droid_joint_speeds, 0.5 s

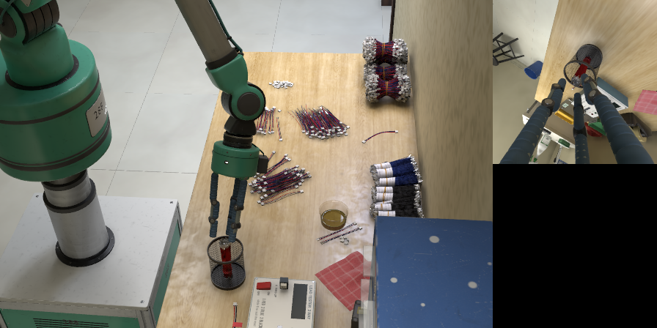R joints 27 39 3 110 122 -35 -142, 590 -454 901, -13 -49 -86, 22 84 -50, 37. Torso joints 148. Camera 838 -1514 2029, -13 75 -65, 99 13 -6

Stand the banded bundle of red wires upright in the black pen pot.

[-0.08, -0.22, -0.08, 0.07, 0.28, -0.17, -0.27, 0.29, 0.000]
